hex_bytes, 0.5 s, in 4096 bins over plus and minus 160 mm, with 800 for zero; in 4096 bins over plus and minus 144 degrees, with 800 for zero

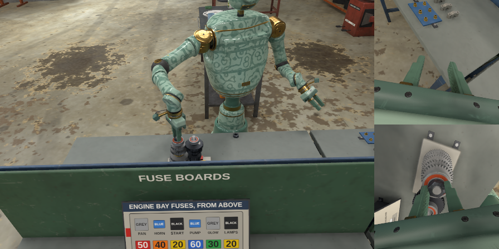R -86 789 963, 1 100 0, -49 1 87, 29. L 736 890 1314, 61 57 -55, -66 -2 -75, 45. Base. Camera 1018, -3 60 80, 100 5 0

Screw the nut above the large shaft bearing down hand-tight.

7EE8018047FE800B28FFF80080080080080080097C800800800
